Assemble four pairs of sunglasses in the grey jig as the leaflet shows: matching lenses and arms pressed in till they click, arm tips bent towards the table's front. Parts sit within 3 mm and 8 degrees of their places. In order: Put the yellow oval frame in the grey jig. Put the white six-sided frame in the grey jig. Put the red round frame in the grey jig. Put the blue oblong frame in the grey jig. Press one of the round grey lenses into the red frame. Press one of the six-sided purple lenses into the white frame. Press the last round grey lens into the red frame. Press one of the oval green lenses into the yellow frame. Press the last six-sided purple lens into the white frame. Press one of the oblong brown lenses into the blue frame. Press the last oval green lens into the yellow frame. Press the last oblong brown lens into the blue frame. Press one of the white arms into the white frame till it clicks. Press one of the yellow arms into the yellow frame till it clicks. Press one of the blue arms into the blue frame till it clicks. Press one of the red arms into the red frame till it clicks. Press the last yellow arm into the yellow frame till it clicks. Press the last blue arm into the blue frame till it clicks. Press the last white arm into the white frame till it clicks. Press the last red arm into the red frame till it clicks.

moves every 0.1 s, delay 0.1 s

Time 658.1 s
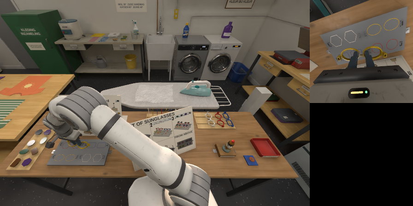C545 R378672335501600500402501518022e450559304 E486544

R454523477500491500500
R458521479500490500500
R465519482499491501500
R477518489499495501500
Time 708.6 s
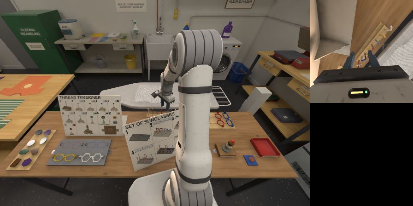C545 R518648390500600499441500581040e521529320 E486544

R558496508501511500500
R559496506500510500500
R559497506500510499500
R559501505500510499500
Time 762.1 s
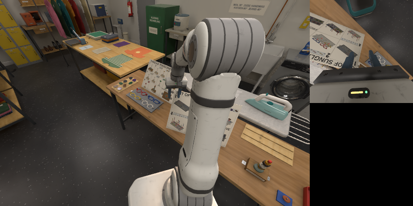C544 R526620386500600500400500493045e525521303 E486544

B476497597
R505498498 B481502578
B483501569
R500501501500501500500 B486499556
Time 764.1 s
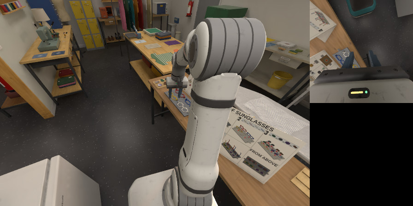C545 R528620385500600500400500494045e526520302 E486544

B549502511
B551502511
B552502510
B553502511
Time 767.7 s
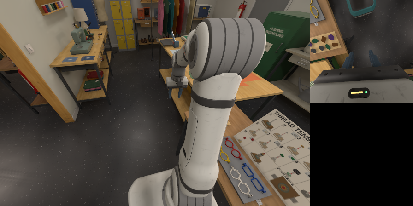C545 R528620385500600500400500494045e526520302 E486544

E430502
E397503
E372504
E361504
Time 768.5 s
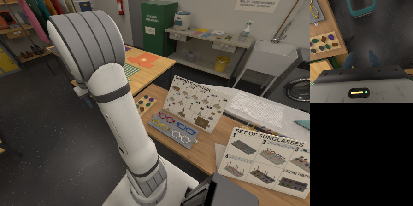C546 R407620361500600500434500425045e465520301 E441546

hold
hold
hold
hold
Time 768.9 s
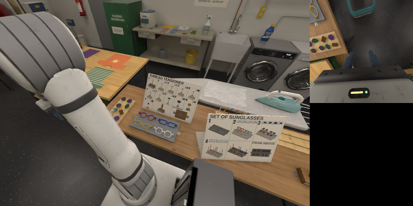C546 R386620344500600500447500415045e453520295 E431546

hold
hold
R503505508500500500508
R507512517
R511520528
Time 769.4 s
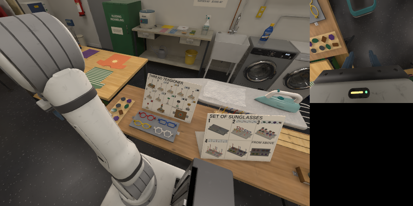C546 R387621346500600500448500415049e453520295 E431546

R513525535
R516528540
R517530543
R517531544
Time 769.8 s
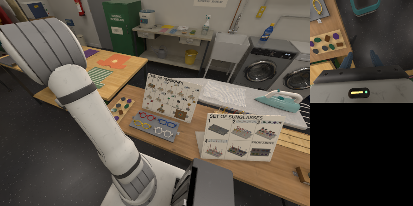C546 R392632360500600500448500415053e449523304 E431546

R517531544501499500500
R517531543
R517531543
R517531544500500500500
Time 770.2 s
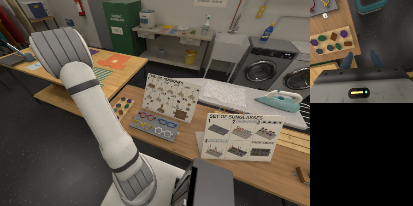C546 R400645378500600500448500414053e446530318 E431546

R517531544
R517531543
R517530543
R517530544
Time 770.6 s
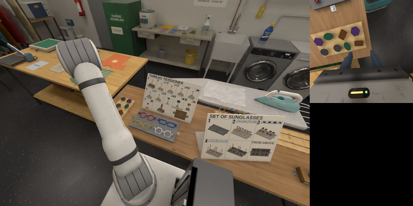C546 R407658396500600499448499414053e444540333 E431546

R517531544501499500500
R517531543
R516530542
R515528538
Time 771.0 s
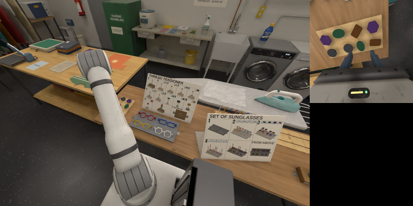C546 R414671415500600499449499414053e445553347 E431546

R512525532
R508520521
R504516511
R501509503
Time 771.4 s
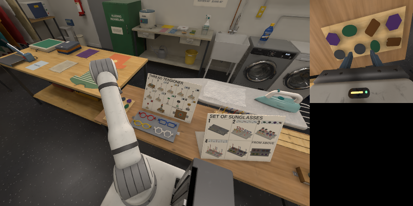C546 R418681426500600500449500414053e446566357 E431546

R500503501
hold
hold
R500506500500495500500
R500512501500491500500
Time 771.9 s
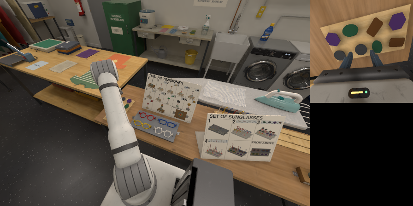C546 R418682427500600500449500414053e446567358 E431546

R499517501500491500500
R499517501500493500500
R500514500500495500500
R500511500
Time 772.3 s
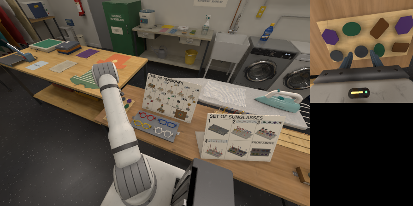C546 R418688427500600500460500409053e445572360 E431546

hold
R500502500
hold
hold
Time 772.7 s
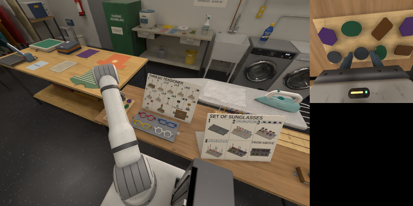C546 R418691427500600500462500408053e445573361 E431546

R500500500500500500460
R500499500500500500460
R500499500500500500460
R500500500500500500460
R500500500500500500490
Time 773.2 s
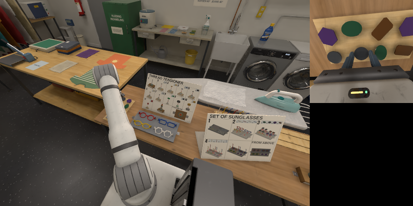C546 R418691427500600500462500408044e445573361 E431546

R500500500500500500490
R500500500500500500490
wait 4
R500496500
R503490499
R513480494
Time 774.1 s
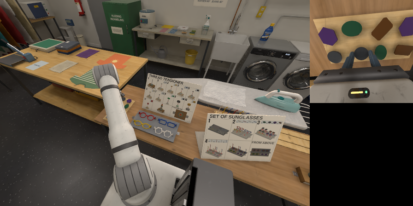C546 R418690427500600500462500408043e445573361 E431546

R527473488
R540479482
R549491478
R552499476
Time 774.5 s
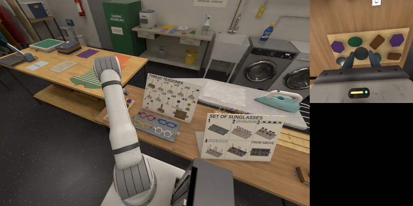C546 R430682422500600500462500408043e451562357 E431546

R553500476
R553500475
R552500476
R552501476
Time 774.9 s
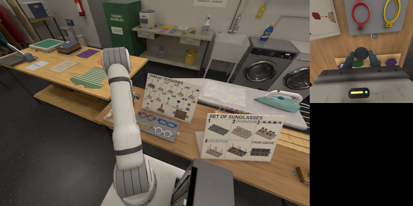C546 R452682411500600500462500408043e462553353 E431546

R552501476
R553501476
R552500476
R547501478
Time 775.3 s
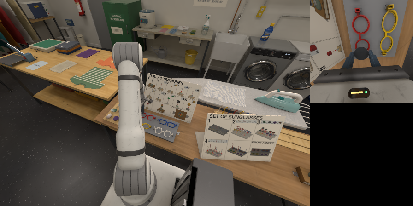C546 R474683401500600500462500408043e475548350 E431546

R539503482
R526507488
R514510494
R506507498
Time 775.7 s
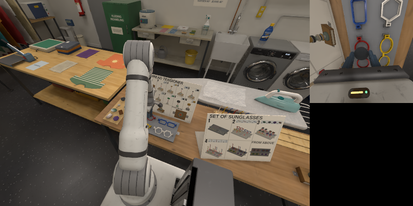C546 R488685395500600500462500408043e484545348 E431546

hold
hold
hold
R499506498
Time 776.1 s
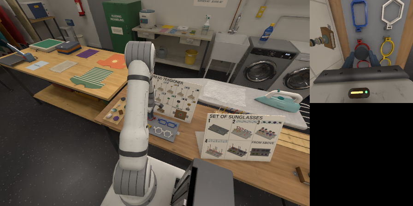C546 R489686395500600500462500408043e485547349 E431546

R500511497
R500511497
R500508499
R500505500
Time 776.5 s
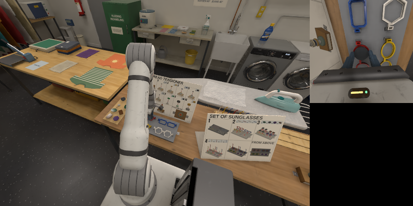C546 R489690394500600500462500408043e485548351 E431546

R500504500
hold
hold
R500501500500500500510
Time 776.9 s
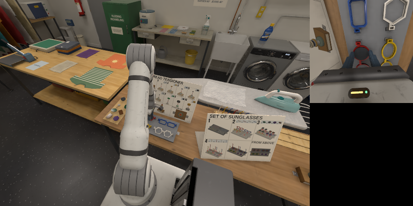C546 R489690394500600500462500408043e486549352 E431546

R500500500500500500507
R500497500
R500494499
hold
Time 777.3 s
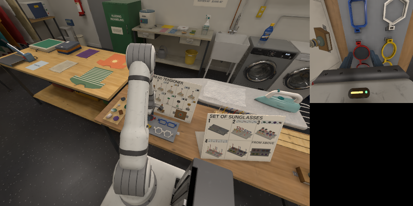C546 R489690394500600500462500408050e485549351 E431546

R500498500
hold
hold
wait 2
R500500500500500500471
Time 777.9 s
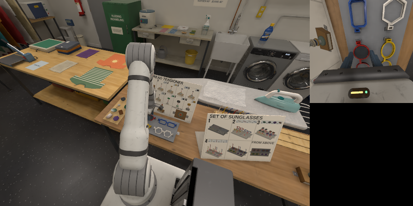C546 R489689394500600500462500408050e485548351 E431546

hold
hold
hold
hold
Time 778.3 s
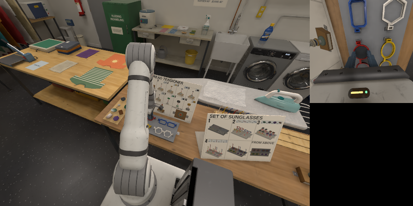C546 R489689394500600500462500408029e485548351 E431546

hold
R500501500
R500504500
R500507500
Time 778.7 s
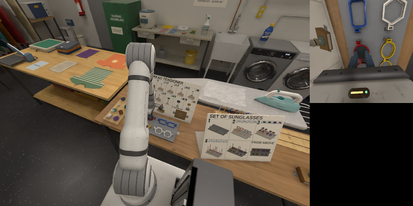C546 R489689394500600500462500408021e485548351 E431546

R500508500
R500509500
R500512500
R500513500
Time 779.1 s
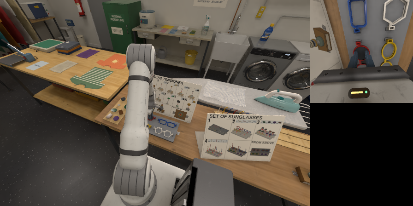C546 R489691394500600501462501408021e486549352 E431546

hold
hold
R500501500499500500530
R498489502
R489476511500499500500
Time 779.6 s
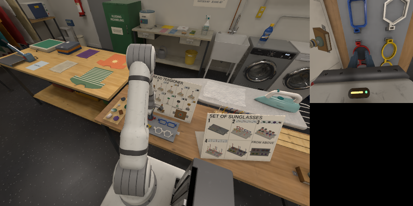C546 R489691394500600500462500408021e486549352 E431546

R477468522501497500500
R466475532500497500500
R460486539500497500500
R457493540500497500500
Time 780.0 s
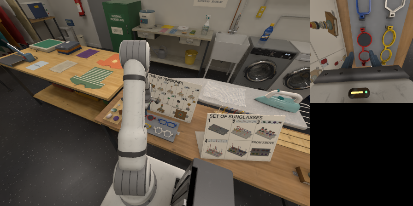C546 R481680402500600500464500407051e480546349 E431546

R457495541500496500500
R457498541500496501500
R457502541500497501500
R457505540500497500500
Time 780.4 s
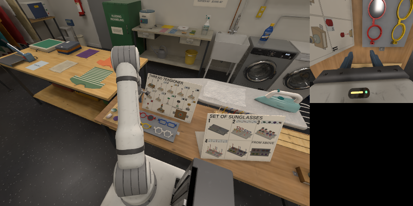C546 R463678419500600500469500405051e470553354 E431546

R458506539501497500500
R462507536501497500500
R468508531501497501500
R478511521
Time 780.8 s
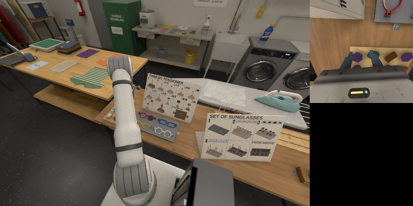C546 R446680435501600500473500404051e461566362 E431546

R488512512
R495508505
hold
R500500500500500500500
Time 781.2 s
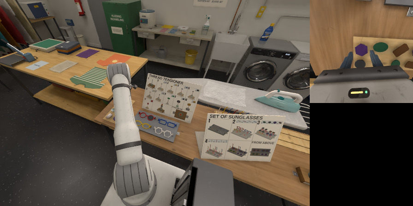C546 R440684441500600500475500403051e458575365 E431546

hold
hold
R501507500
R501515499
R501518499
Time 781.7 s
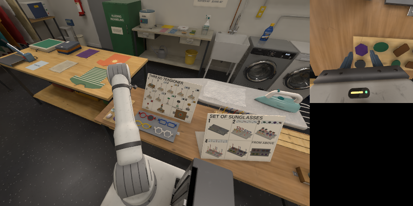C546 R440685441500600500475500403051e458576366 E431546

R500514500
R500507500
hold
hold
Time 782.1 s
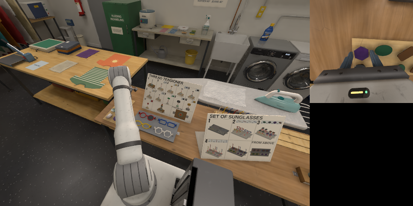C546 R440691441500600500475500403051e457579367 E431546

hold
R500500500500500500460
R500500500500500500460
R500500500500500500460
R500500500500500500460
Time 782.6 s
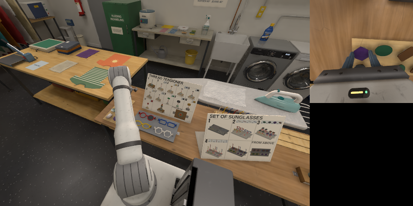C546 R440691441500600500475500403043e457579367 E431546

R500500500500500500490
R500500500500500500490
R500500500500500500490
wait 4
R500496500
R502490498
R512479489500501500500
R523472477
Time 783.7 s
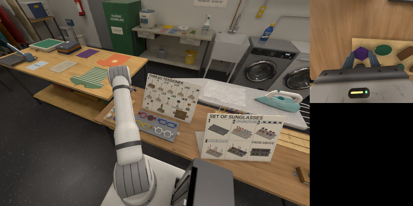C546 R440690441500600500475500403042e458578367 E431546

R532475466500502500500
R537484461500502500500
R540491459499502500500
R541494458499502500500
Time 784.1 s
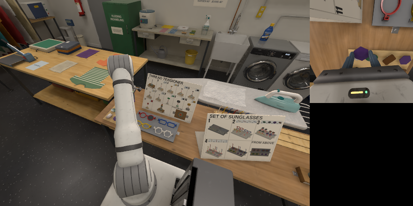C546 R452680429500600501472501404043e464561359 E431546

R541497458500502499500
R541499458500502499500
R541501458499502500500
R541502458499502500500
